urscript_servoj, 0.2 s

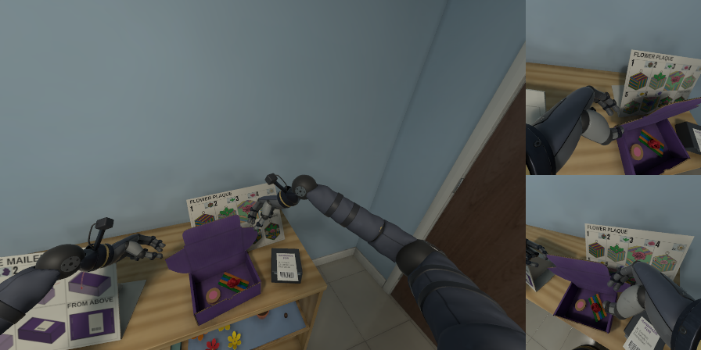R joints 55 45 -48 98 76 -66 50, 578 -132 286, -20 59 -78, 98 11 -17, 28, tips 15 25 125, 24 68 126, 6 68 125, -10 40 66, -21 39 60. L joints 48 53 -52 95 77 -46 59, 605 187 229, -3 -75 -66, -97 -15 21, 28, tips 15 -25 125, 24 -69 125, 6 -68 125, -10 -40 66, -22 -39 59. Torso joints 806. Base. Camera 137 -27 725, 84 -26 -48, -29 -96 0
servoj([0.9649, 0.7869, -0.8318, 1.7179, 1.3196, -1.1479, 0.8693]) # right
rq_move(181) # right
set_thumb([0.015, 0.025, 0.125]) # right
set_index([0.024, 0.068, 0.126]) # right
set_middle([0.006, 0.068, 0.125]) # right
set_ring([-0.010, 0.040, 0.066]) # right
set_little([-0.021, 0.039, 0.060]) # right
servoj([0.8416, 0.9271, -0.9107, 1.6557, 1.3389, -0.7997, 1.0224]) # left
rq_move(180) # left
set_thumb([0.015, -0.025, 0.125]) # left
set_index([0.024, -0.069, 0.125]) # left
set_middle([0.006, -0.068, 0.125]) # left
set_ring([-0.010, -0.040, 0.066]) # left
set_little([-0.022, -0.039, 0.059]) # left
set_torso([0.806])
set_base([0.000, 0.000, 0.0000])

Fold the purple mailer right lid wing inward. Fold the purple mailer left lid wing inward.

servoj([0.9053, 0.8023, -0.7654, 1.5452, 1.5046, -1.1003, 0.6396]) # right
set_thumb([0.015, 0.026, 0.125]) # right
set_index([0.024, 0.069, 0.126]) # right
set_middle([0.006, 0.068, 0.126]) # right
set_ring([-0.011, 0.040, 0.066]) # right
servoj([0.8426, 0.9264, -0.9108, 1.6495, 1.3416, -0.8005, 1.0158]) # left
rq_move(181) # left
set_thumb([0.015, -0.026, 0.124]) # left
set_index([0.024, -0.068, 0.126]) # left
set_ring([-0.011, -0.041, 0.066]) # left
set_little([-0.021, -0.039, 0.059]) # left
set_base([0.000, 0.000, -0.0006])
